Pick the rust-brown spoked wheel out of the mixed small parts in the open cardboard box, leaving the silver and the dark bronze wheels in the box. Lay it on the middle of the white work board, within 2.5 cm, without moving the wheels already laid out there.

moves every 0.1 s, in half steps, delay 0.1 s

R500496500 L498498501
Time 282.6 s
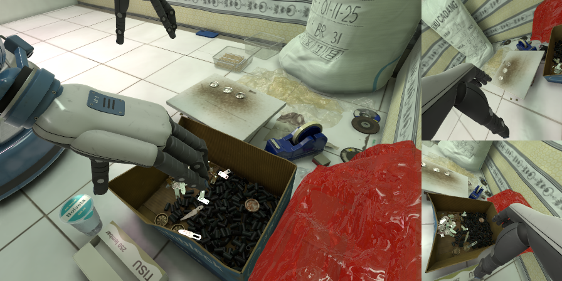C544 R463578312500600500597500525136t521485675i530648677m506649678r482650673l460647646e338491254 L440565438500600499403500475137t521515675i530352677m506351678r482350673l460353646e310522477

Ri499500500m500497500
Ri497500500m500473498r500485502l500497502
R498498501i494500500m501437479r501441491l502469509 L500498500
Ri493500499m502423446r502416458l509424494
Rm503444439r503429424l511413455
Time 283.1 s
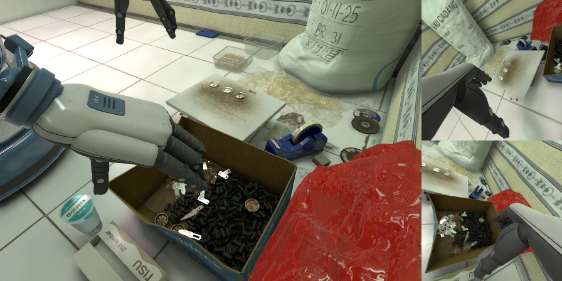C544 R463577312500600500597500525127t521485675i527648677m506618674r482627674l460639650e339491254 L440565438500600500403500475137t521515675i530352677m506351678r482350673l460353646e310522477

Rm502476456r501467433l506445432
Rm501495483r501494464l502484451
Rm500498491l501501481
Rm500500493r501500498l501502495
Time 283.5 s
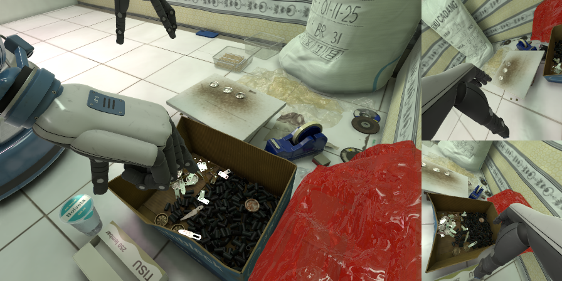C544 R463578312500600500597500525097t521484675i522643678m509562612r485557596l469554592e338491254 L440565438500600500403500475137t521515675i530352677m506351678r482350673l460353646e310522477

R500502500r501500499l500502495 L498504501
R500516500l500501496e501520502 L498516501e502518499
R498530501e501536502 L498530501e502534499
R498536501e500542500 L500536500e503542500
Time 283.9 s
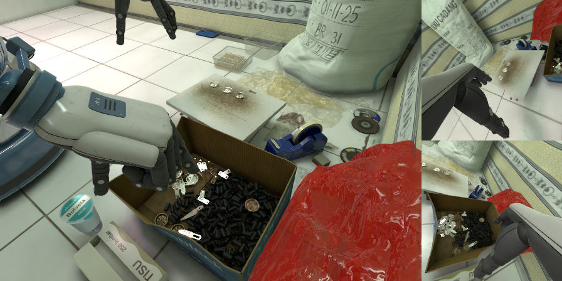C544 R463579312500600500597500525097t521484675i522643678m509562605r486557594l469556586e339492255 L440566438500600500403500475137t521515675i530352677m506351678r482350673l460353646e309523477

R500520500e502528499 L500522500e503528500
hold
hold
hold
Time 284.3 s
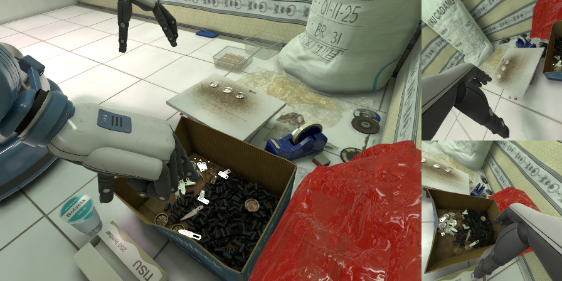C544 R463584312500600500597500525097t521484675i522643678m509562605r486557594l470556585e338498254 L440571438500600500403500475137t521515675i530352677m506351678r482350673l460353646e310529477

R498500501
hold
Rt500501500i499500500
R504498502499500498500t500504501i499497500
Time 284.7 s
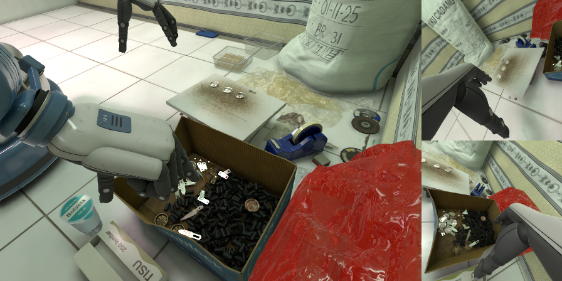C544 R463584312499600500597500525097t521484675i522643678m509562605r486557594l470556585e338498254 L440571438500600500403500475137t521515675i530352677m506351678r482350673l460353646e310529477

R509500506t500508501i500494500
R517502510496500498500t500510501i500491500
R523504511495500496500t500511501i500491500
R531506515495500496500t500510500i500490500
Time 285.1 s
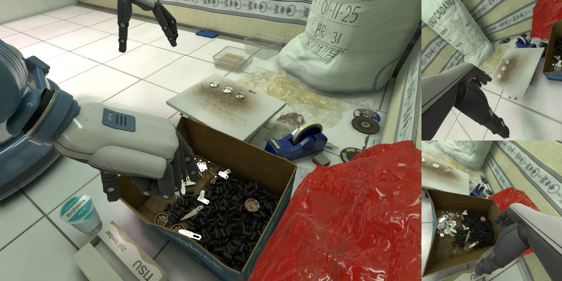C544 R465585312500600499597500525085t522492676i521636678m509562605r486557594l470556585e340499256 L440571438500600500403500475137t521515675i530352677m506351678r482350673l460353646e310529477

R537506517492498496500t500510500i500490500
R543508521491498494500t500511500i500489500
R547512523490498493500t500511500i500489500
R552514527490500493500t500511500i500489499
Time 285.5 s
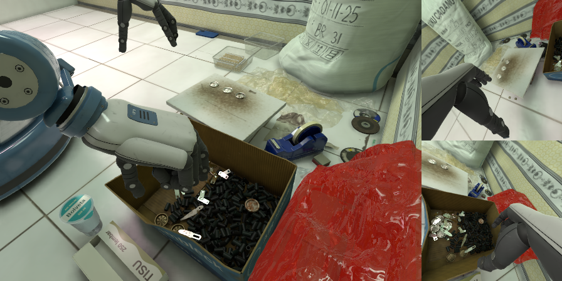C544 R472587315503600494597499526066t522505677i521623678m509562605r486557594l470556585e345503262 L440571438500600500403500475137t521515675i530352677m506351678r482350673l460353646e310529477

R557514528490500493500t500510500i500490492
R557518528490498493500t500509498i500490486
R555520524489498491500t500509492i502491482
R552524524489498491500t500510484i500496491
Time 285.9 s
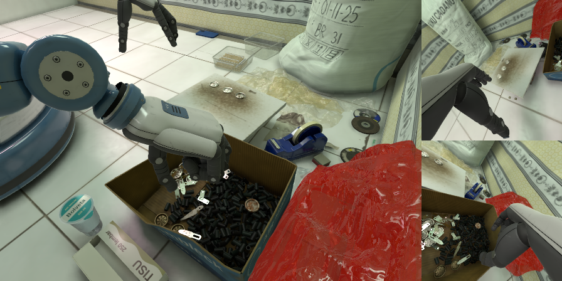C544 R484591320506599488596497527045t522518676i522608670m509562605r486557594l470556585e353508272 L440571438500600500403500475137t521515675i530352677m506351678r482350673l460353646e310529477

R552526524489500491500t500508485i501497493
R551532522489500491500t500503491
R550536521489500491500t500503495i500499500
R547540517489498491500t500504498i500498500m500500499r500500498l501500498
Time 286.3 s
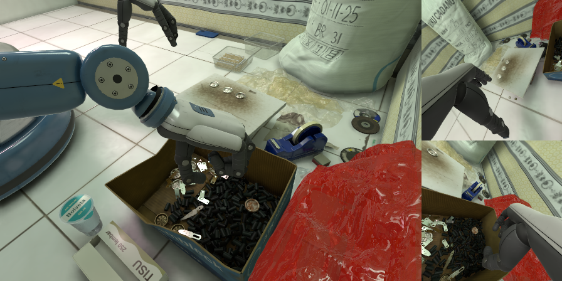C544 R495597324511597480596495528031t522529660i523602658m509562605r486557594l470556585e361512284 L440571438500600500403500475137t521515675i530352677m506351678r482350673l460353646e310529477

R543542515489498491500t500500499i500500499m501500500r499500500l501500500
R538546514489498491500t500500501i500499500m501500500
R534546512490498493500t501504499i501496498m500500498r500501498l500500498
R530546508492498493500t501501497i500501500m499500500r501500500l500499500
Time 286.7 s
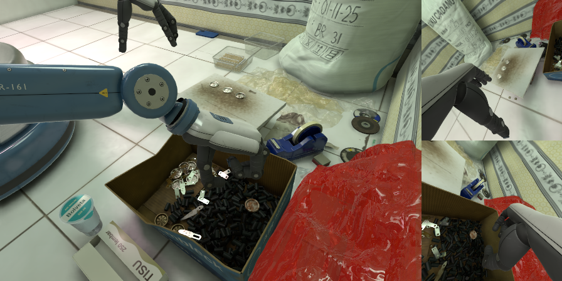C544 R504606327515595473595493529029t522531659i523601658m509562605r486557594l470556585e369514296 L440571438500600500403500475137t521515675i530352677m506351678r482350673l460353646e310529477

R525544504495500494500i500502499l500499500
R518542501r500500502l500500501
R516536501m500500501
R512532499
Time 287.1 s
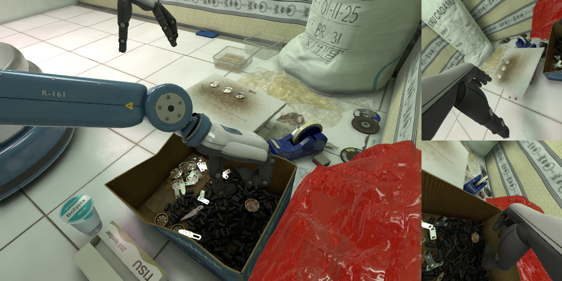C544 R510615328518594470595492530028t523532656i523602657m508562605r486557594l470555584e375514306 L440571438500600500403500475137t521515675i530352677m506351678r482350673l460353646e310529477

R510528500
R507524500
R507518500
R503514498
